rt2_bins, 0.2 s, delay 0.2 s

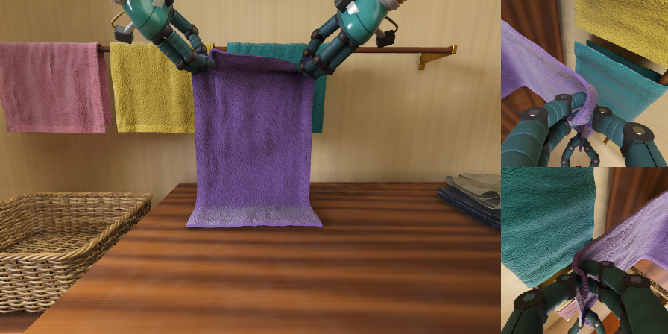R 667 -105 1074, 64 57 -51, -62 -1 -79, 0, tips 0 -7 146, 12 5 147, -12 4 147. L 660 89 1081, 65 -57 -51, 62 0 79, 0, tips 0 6 146, 12 -5 147, -12 -5 148. Base. Head 0 12. Camera 191 0 976, 98 0 -21, 0 -100 0

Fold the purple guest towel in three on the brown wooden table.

0 138 128 117 127 131 128 255 128 128 128 128 128 128 128 128 128 138 128 117 128 132 128 255 128 128 128 128 128 128 128 128 128 128 128 128 128 128
